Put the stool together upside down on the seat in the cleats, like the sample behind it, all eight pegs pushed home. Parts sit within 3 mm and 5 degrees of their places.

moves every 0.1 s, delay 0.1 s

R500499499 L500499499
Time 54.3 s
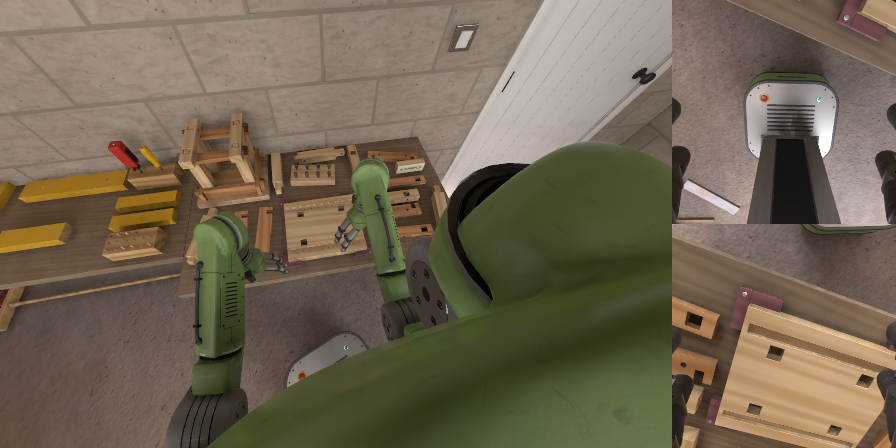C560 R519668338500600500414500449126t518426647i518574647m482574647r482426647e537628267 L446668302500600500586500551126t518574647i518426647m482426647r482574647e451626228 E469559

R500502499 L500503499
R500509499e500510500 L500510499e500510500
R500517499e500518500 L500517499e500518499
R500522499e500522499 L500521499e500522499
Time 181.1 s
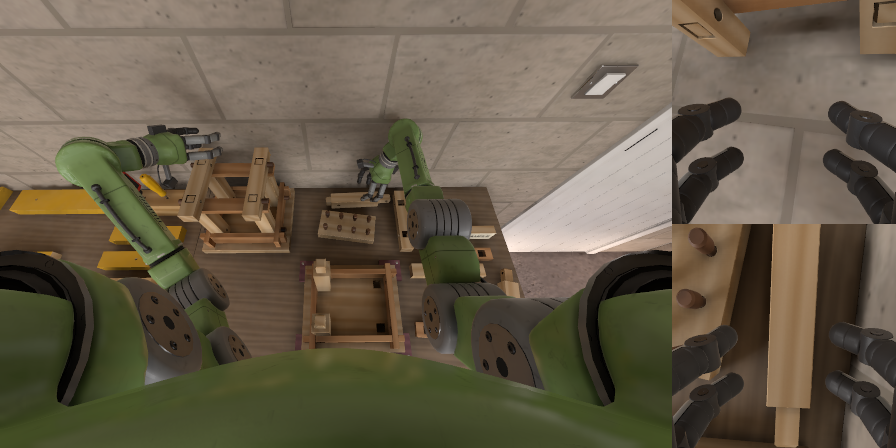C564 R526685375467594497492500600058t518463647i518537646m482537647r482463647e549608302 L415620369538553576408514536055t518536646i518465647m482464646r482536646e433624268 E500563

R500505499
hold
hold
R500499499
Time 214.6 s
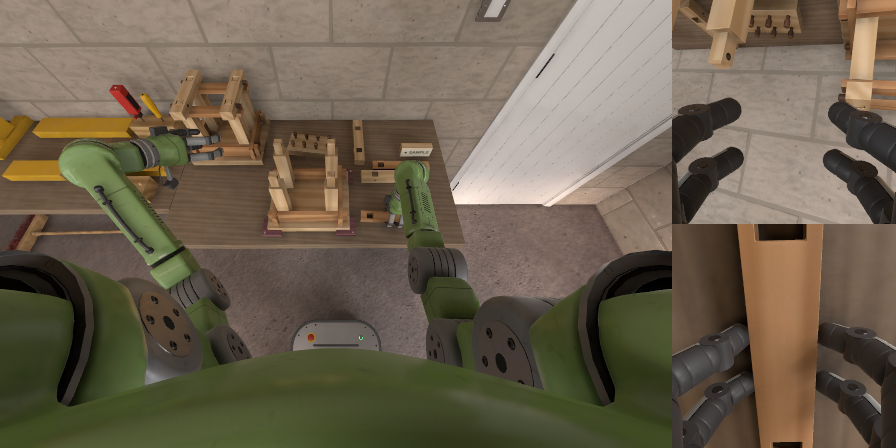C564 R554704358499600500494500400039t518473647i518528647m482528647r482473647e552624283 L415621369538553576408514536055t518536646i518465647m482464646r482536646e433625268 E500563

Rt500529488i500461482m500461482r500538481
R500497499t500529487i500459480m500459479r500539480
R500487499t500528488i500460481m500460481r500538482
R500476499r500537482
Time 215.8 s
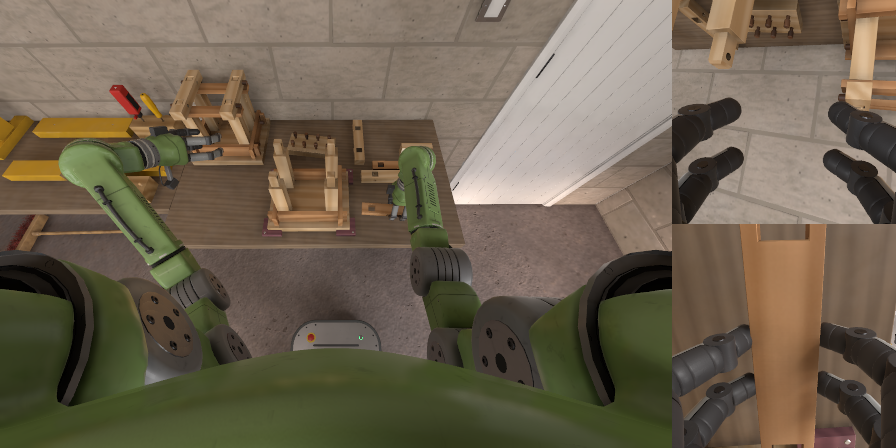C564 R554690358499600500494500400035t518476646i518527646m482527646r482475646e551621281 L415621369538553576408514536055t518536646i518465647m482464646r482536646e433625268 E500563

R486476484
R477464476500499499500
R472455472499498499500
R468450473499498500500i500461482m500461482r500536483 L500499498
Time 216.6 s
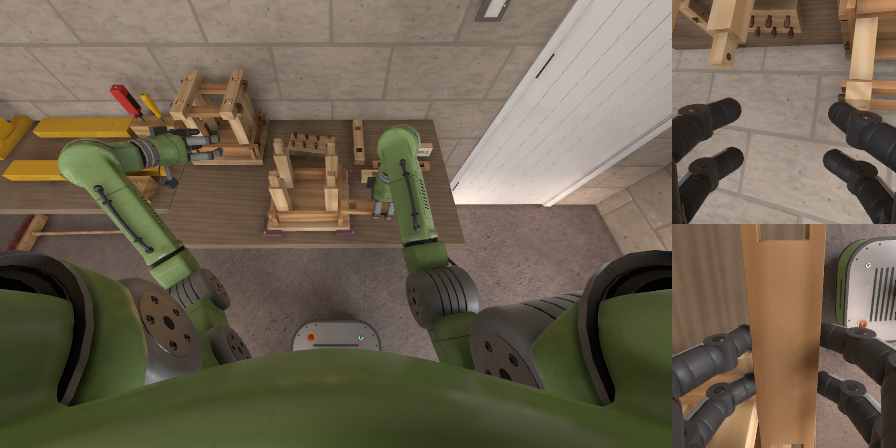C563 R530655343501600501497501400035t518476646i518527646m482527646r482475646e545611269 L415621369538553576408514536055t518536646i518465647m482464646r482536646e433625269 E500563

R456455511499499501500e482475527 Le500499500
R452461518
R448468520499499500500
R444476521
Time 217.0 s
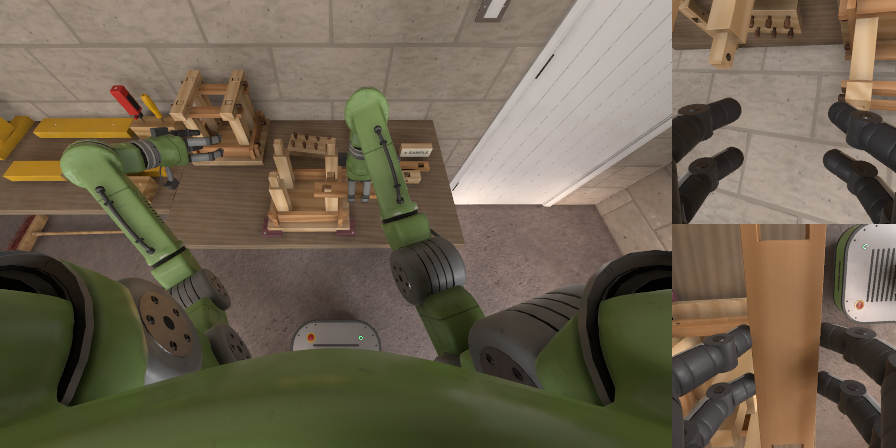C564 R510640350501600500498500400035t518476646i518527646m482527646r482475646e536600281 L415622369538553576408514536055t518536646i518465647m482464646r482536646e433626268 E500563

R442484521500499501500e468474532 Le500501501
R440491521500498501500e466479531
R442497520501498501500e465483529
R453504516e481494515 Le501497500
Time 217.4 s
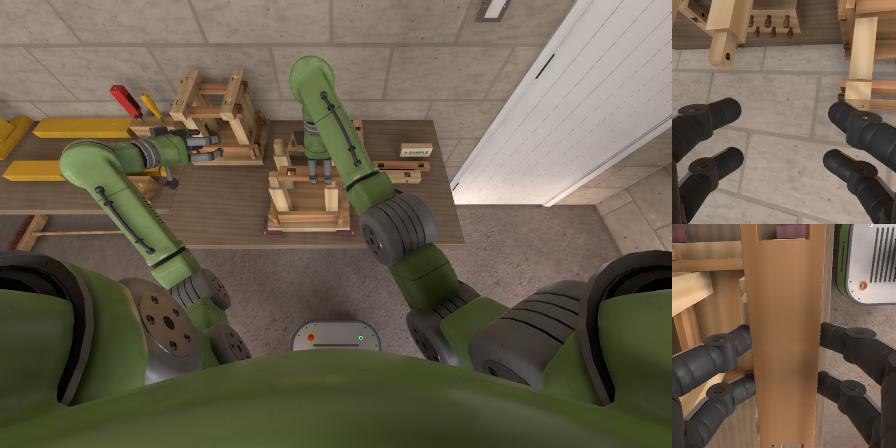C564 R485635358501600498500498400035t518476646i518527646m482527646r482475646e522590294 L415621369538553576408514536055t518536646i518465647m482464646r482536646e433626268 E500563

R467509511e479498516
R483508505
R496504501
R501499500501499501500
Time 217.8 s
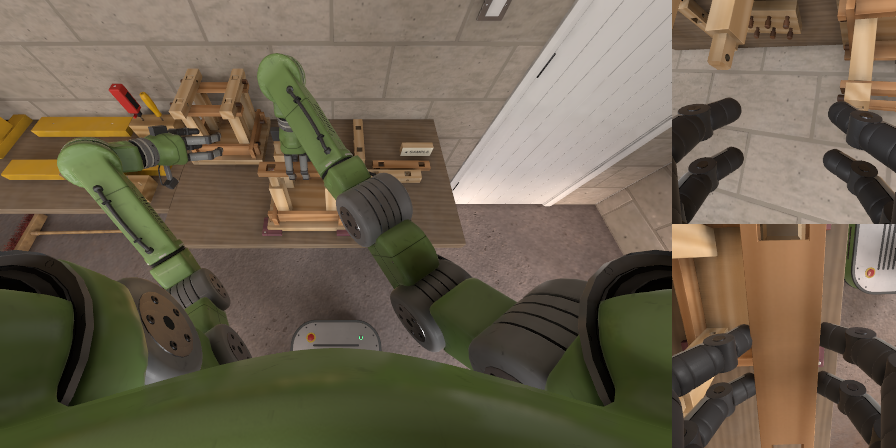C564 R476637362501600499500499400035t518476646i518527646m482527646r482475646e516588298 L416621369538553576408514536055t518536646i518465647m482464646r482536646e433625268 E500563

R502500499
hold
hold
hold
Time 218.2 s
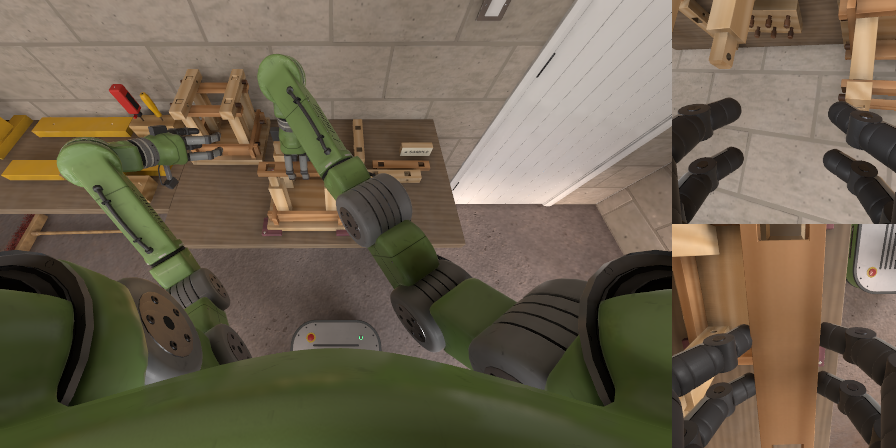C564 R475638362501600499501499400035t518476646i518527646m482527646r482475646e516589298 L416621369538553576408514536055t518536646i518465647m482464646r482536646e433625268 E500563

R502499498
hold
hold
hold
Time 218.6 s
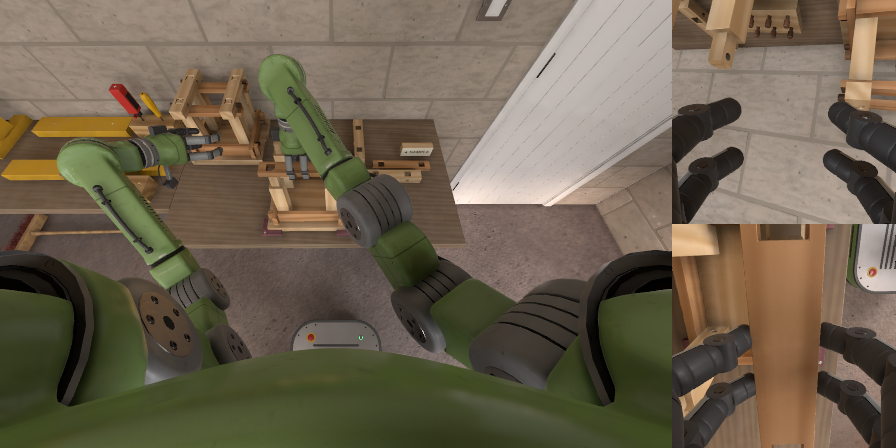C564 R476638362501600499501499400035t518476646i518527646m482527646r482475646e516589298 L416621369538553576408514536055t518536646i518465647m482464646r482536646e433625268 E500563

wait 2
R501500499
R501502499
R502503498
R502504498
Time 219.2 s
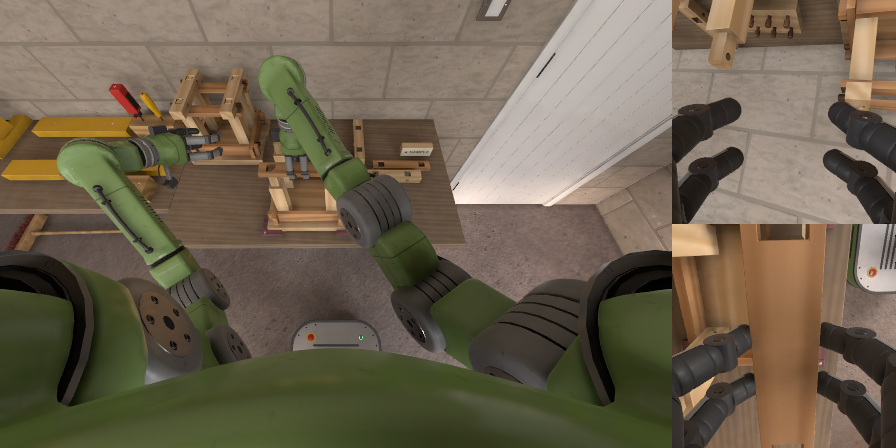C564 R476639362501600499501499400035t518476646i518527646m482527646r482475646e517590297 L416621369538553576408514536055t518536646i518465647m482464646r482536646e433625268 E500563

R501504498
R501505498
R501505499
R501505499
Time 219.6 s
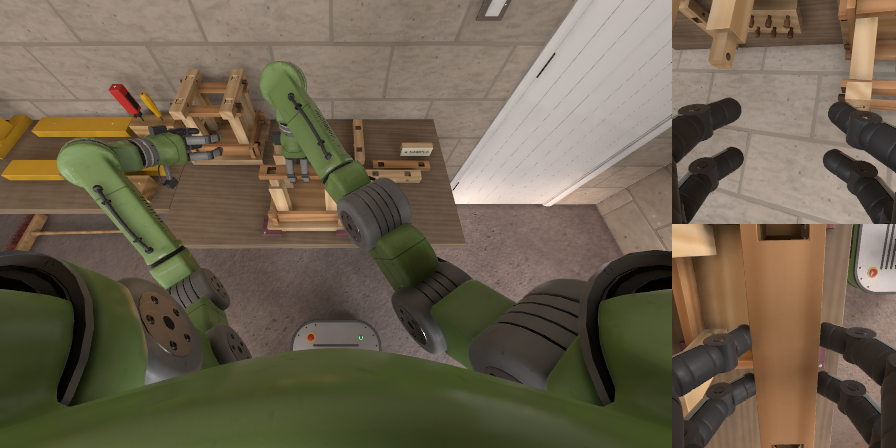C564 R476641361501600499501499400035t518476646i518527646m482527646r482475646e517591297 L416621369538553576408514536055t518536646i518465647m482464646r482536646e433625268 E500563

R501504499
R501505498
R501505499
R501505499
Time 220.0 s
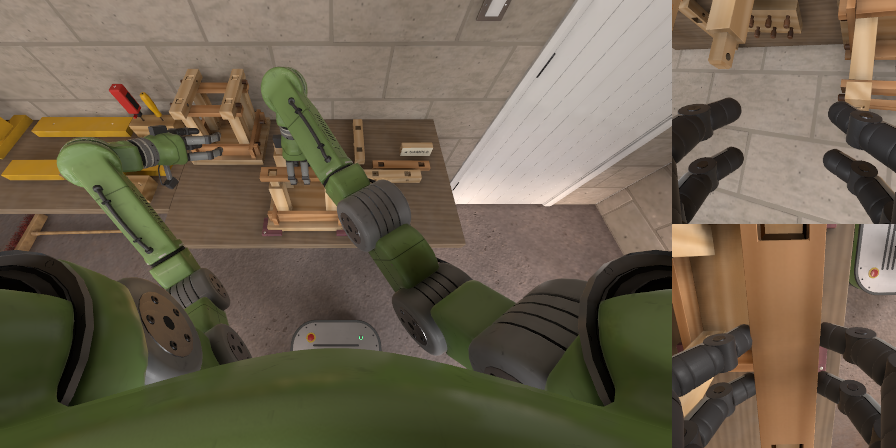C564 R476644362501600499501499400035t518476646i518527646m482527646r482475646e517593297 L416621369538553576408514536055t518536646i518465647m482464646r482536646e433625268 E500563

R501504499
R502505498
R502505498
R501505499
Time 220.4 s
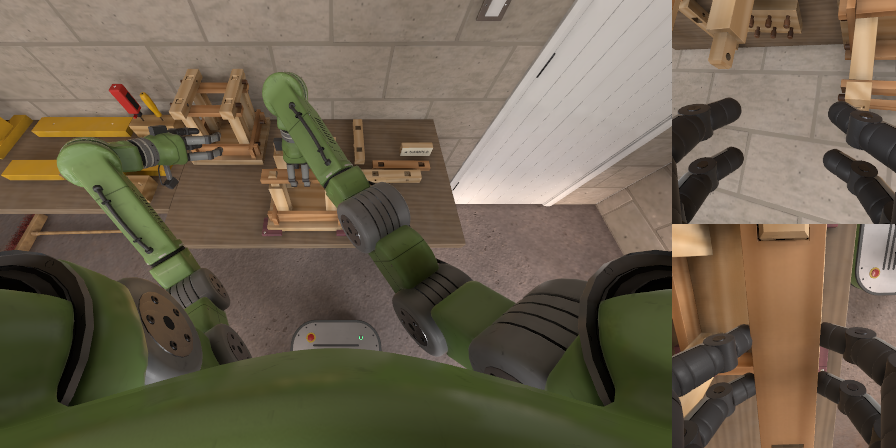C564 R476646361501600499501499400035t518476646i518527646m482527646r482475646e517594297 L416621369538553576408514536055t518536646i518465647m482464646r482536646e433625268 E500563

R501505499
R501505499
R501505498
R501505498
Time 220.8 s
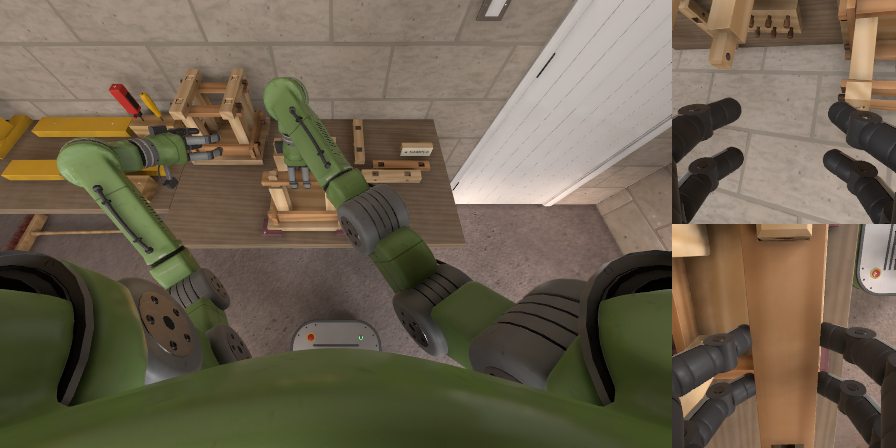C564 R476649362501600499501499400035t518476646i518527646m482527646r482475646e517595297 L416621369538553576408514536055t518536646i518465647m482464646r482536646e433625268 E500563

R501505499
R502505499
R502505499
R501505499
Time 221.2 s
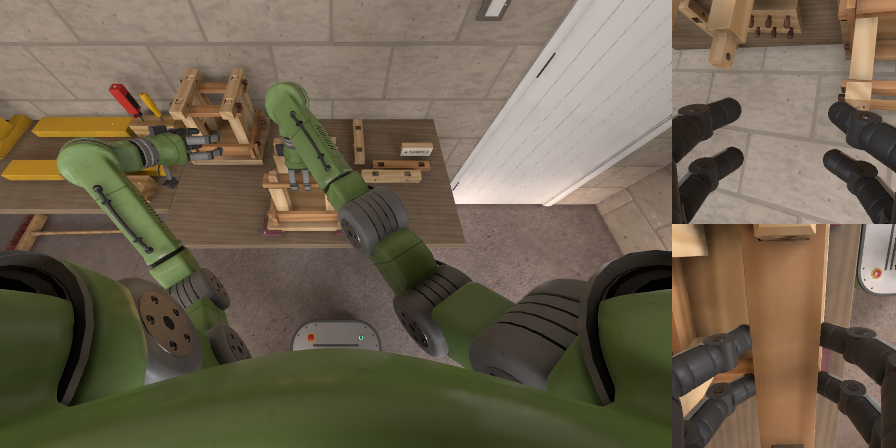C564 R476651361501600499501499400035t518476646i518527646m482527646r482475646e517597297 L416621369538553576408514536055t518536646i518465647m482464646r482536646e433625268 E500563

R501503499t500526490i500461481r500536484
hold
hold
Rt500514496i500479493m500479493r500519494
Rt500501500i500500501m500500501r500501500
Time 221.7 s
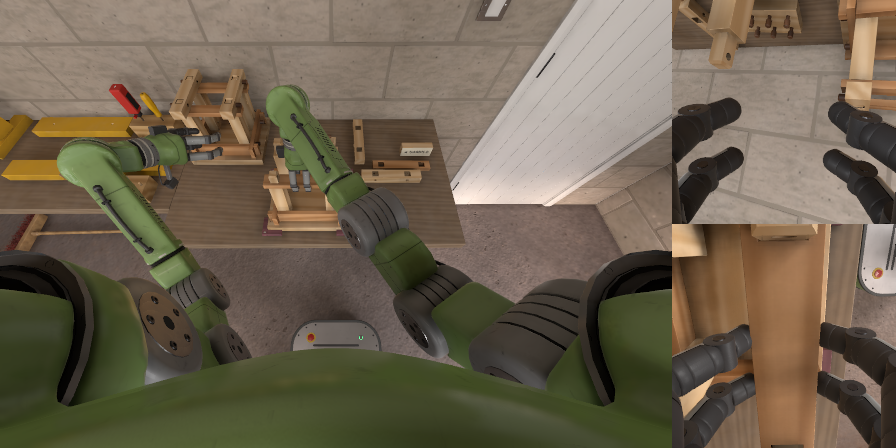C563 R476652362500600499501499400038t518474646i518528647m482528647r482474646e517597297 L416621369538553576408514536055t518536646i518465647m482464646r482536646e433625268 E500563

Rt500499500i500501500m500501500r500499500
Rt500499500i500501500m500501500r500499500
Rt500498500i500501500m500501500r500499500
Rt500498500i500502500m500502500r500498500
Rt500495500i500504500m500504500r500495500
Rr500495500
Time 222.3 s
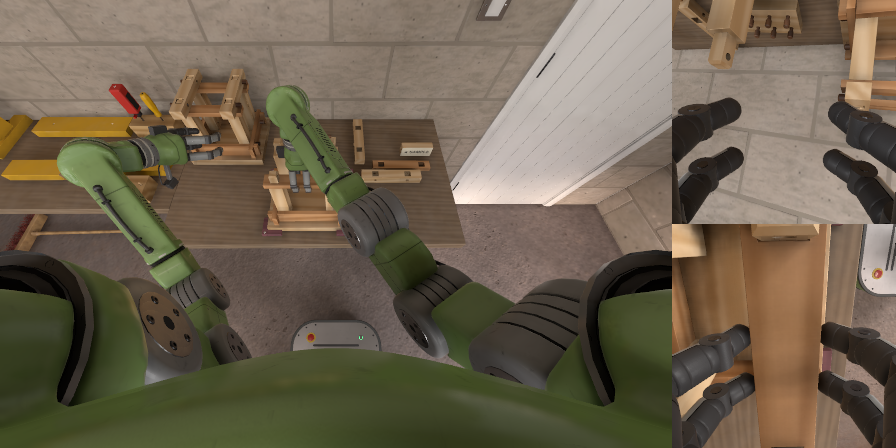C564 R476652362501600499501499400043t518472646i518531647m482530647r482472646e517597297 L416621369538553576408514536055t518536646i518465647m482464646r482536646e433625268 E500563

Ri500501500m500502500
hold
R501492499t500495500i500504500m500504500r500495500
R501478499
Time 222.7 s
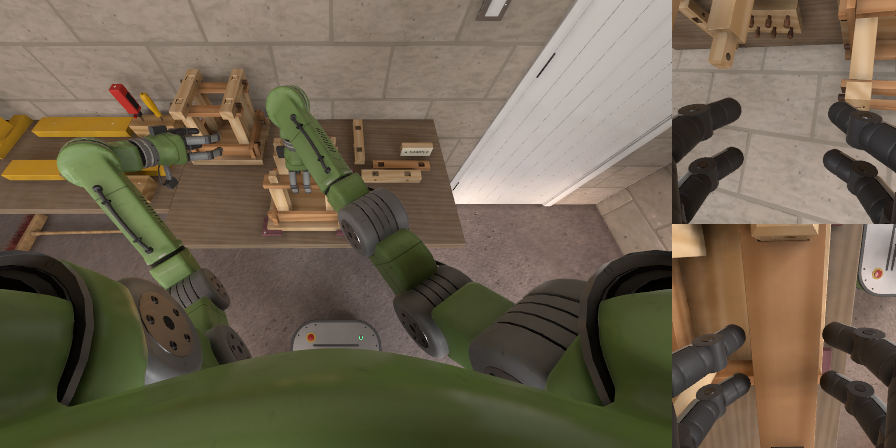C564 R476652362501600499501499400049t518468646i518533647m482533647r482468646e517597297 L416621369538553576408514536055t518536646i518465647m482464646r482536646e433625268 E500563

R504466501
R511462504
R524465511
R538471520
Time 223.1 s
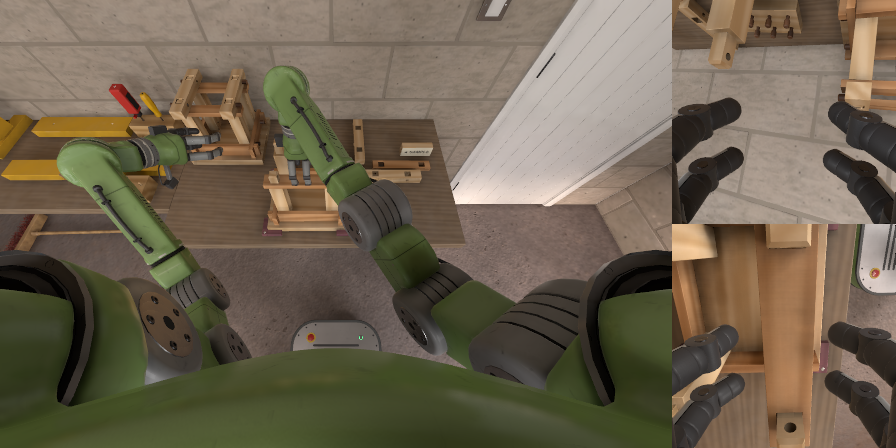C564 R479639363500600500501500400057t518464646i518536647m482536647r482464646e519589299 L416621369538553576408514536055t518536646i518465647m482464646r482536646e433625268 E500563

R549476522
R554477516
R553491507
R548516499
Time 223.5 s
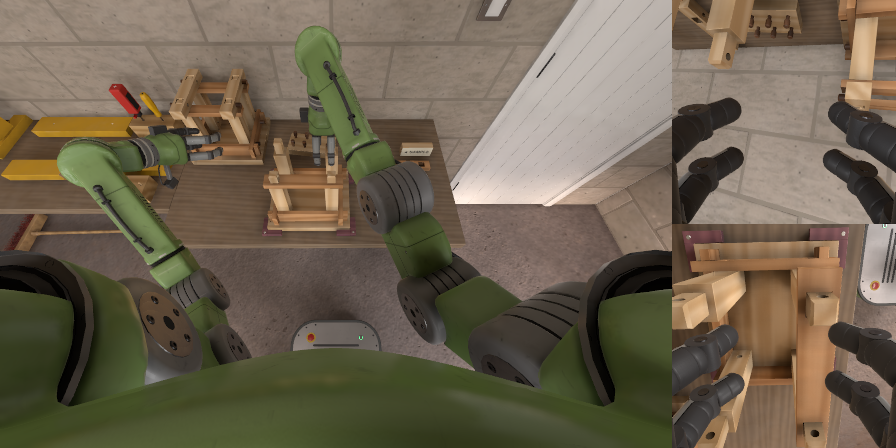C564 R498629371500600500501500400057t518463646i518537647m482537647r482463646e528585301 L416621369538553576408514536055t518536646i518465647m482464646r482536646e433625268 E500563

R543537495
R539547495
R536550497
R535551498
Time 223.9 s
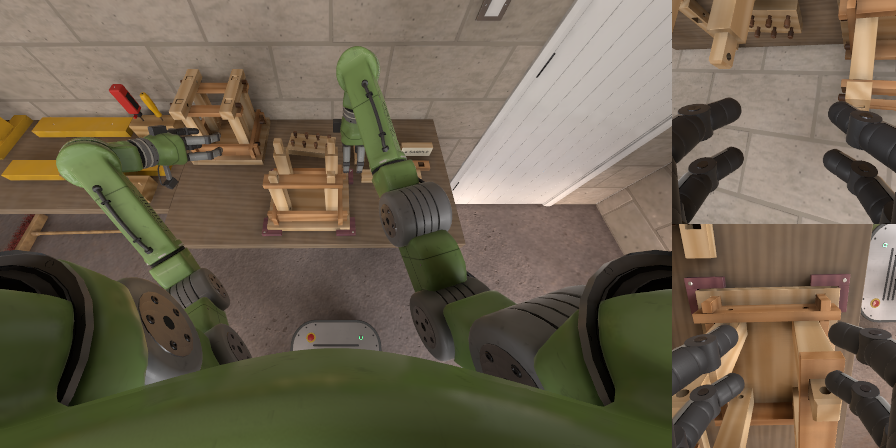C563 R516645370500600499501499400057t518463646i518537647m482537647r482463646e536599297 L415621369538553576408514536055t518536646i518465647m482464646r482536646e433625269 E500563

R534551498
R534551497
R531545497
R525537498
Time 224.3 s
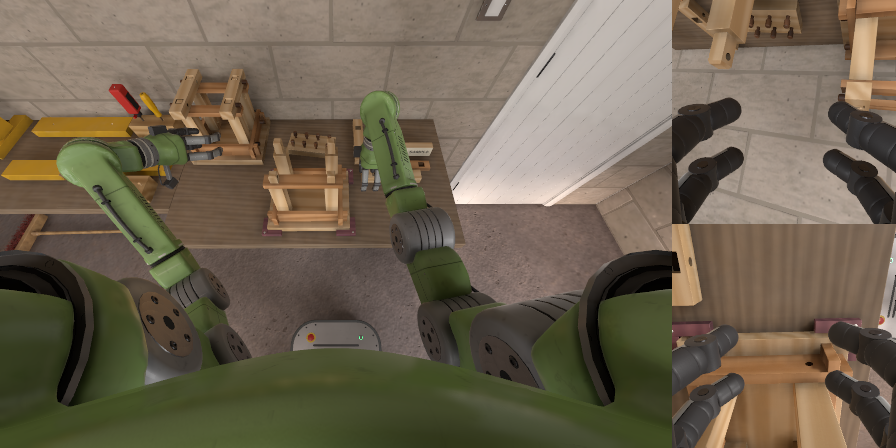C564 R530666370500600499501499400057t518463646i518537647m482537647r482463646e543611294 L415621369538553576408514536055t518536646i518465647m482464646r482536646e433625268 E500563

R517525498
R508511499
R502502499
hold
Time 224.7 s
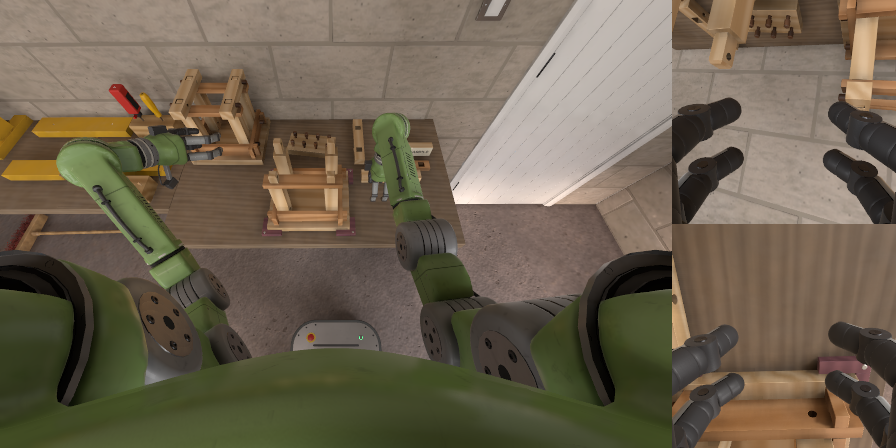C564 R535675370500600499501499400057t518463646i518537647m482537647r482463646e544615293 L415621369538553576408514536055t518536646i518465647m482464646r482536646e432625268 E500563

hold
hold
hold
B504495500
B511488500
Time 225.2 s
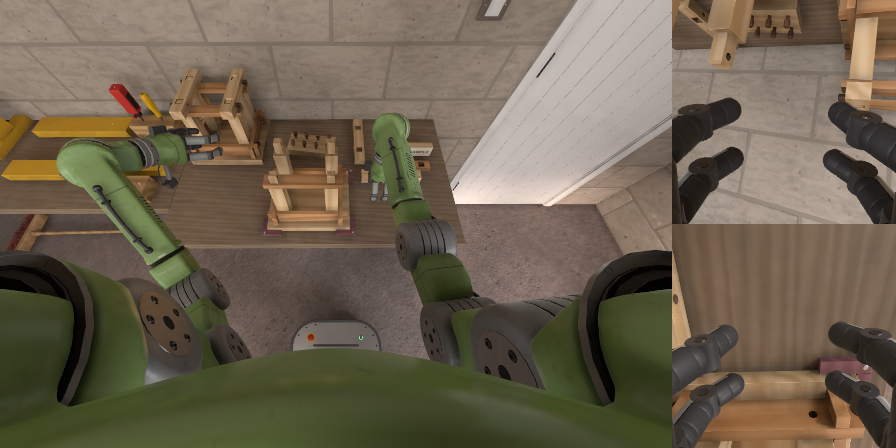C564 R535675370501600499501499400057t518463646i518537647m482537647r482463646e545615294 L415621369538553576408514536055t518536646i518465647m482464646r482536646e433625269 E500563

B521478500
B529470500
R505502503 B536463500
B541458500
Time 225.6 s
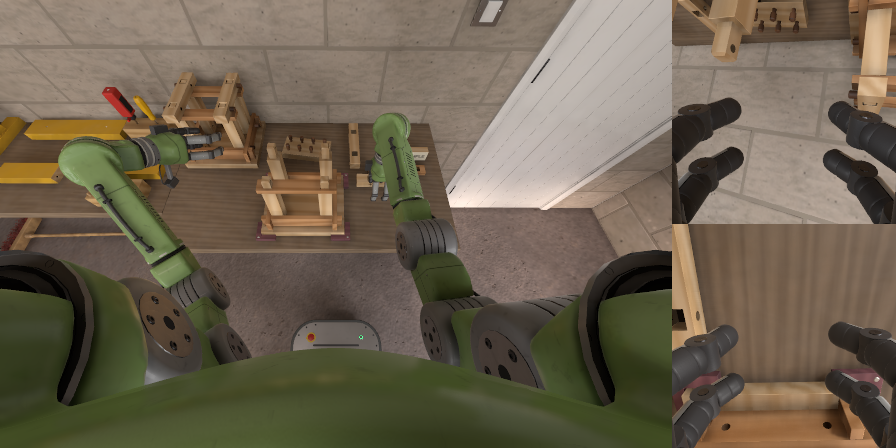C563 R537675371501600500501500400057t518463646i518537647m482537647r482463646e548615297 L417621370538553576408514536055t518536646i518465647m482464646r482536646e437625272 E500563

B545454500
B546452500
B546453500
B544455500
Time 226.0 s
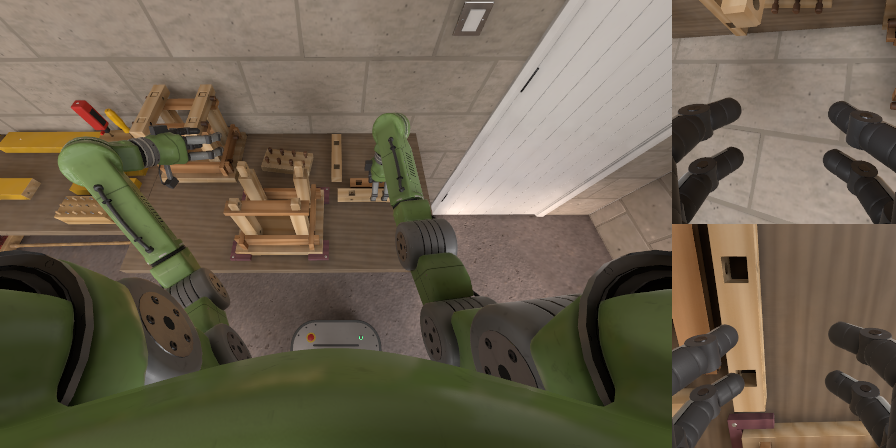C564 R535675370501600499501499400057t518463646i518537647m482537647r482463646e547615295 L415621369538554576408514536055t518536646i518465647m482464646r482536646e435625270 E500563

B541458500
B536463500
B529470500
B521478500
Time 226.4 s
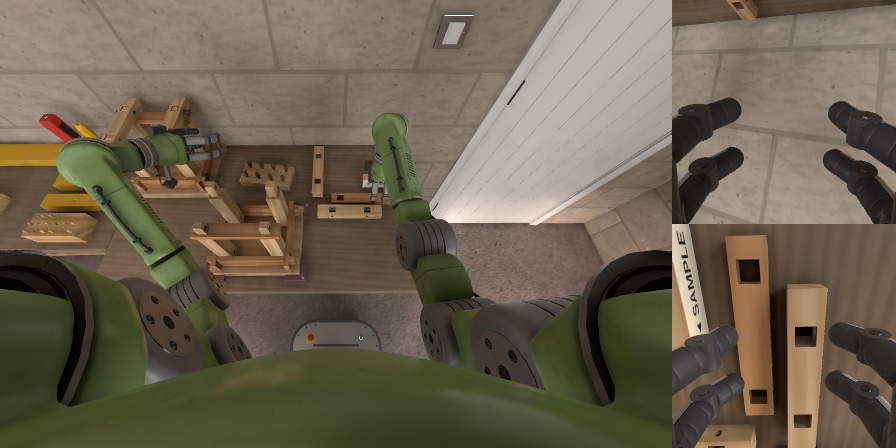C564 R535675369500600499501499400057t518463646i518537647m482537647r482463646e545615293 L415621368538554576408513536055t518536646i518465647m482464646r482536646e433625268 E500563

B513486500
hold
hold
hold
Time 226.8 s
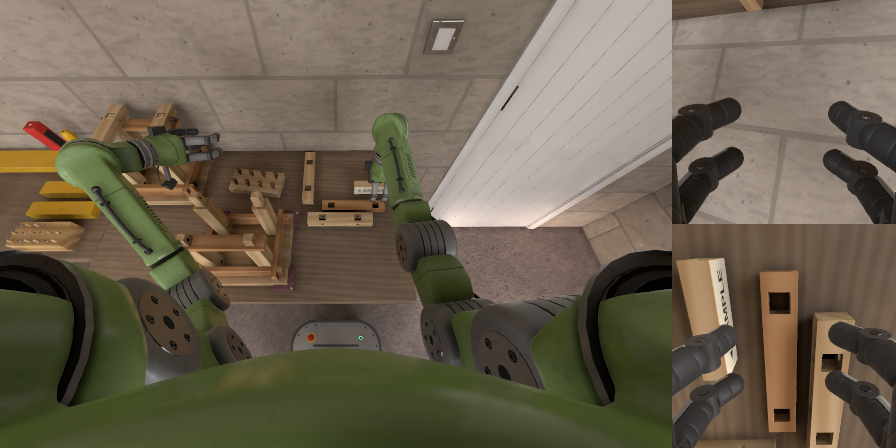C564 R535675369500600499501499400057t518463646i518537647m482537647r482463646e543615291 L415621368537554576408513536055t518536646i518465647m482464646r482536646e431625267 E500563

hold
hold
hold
hold
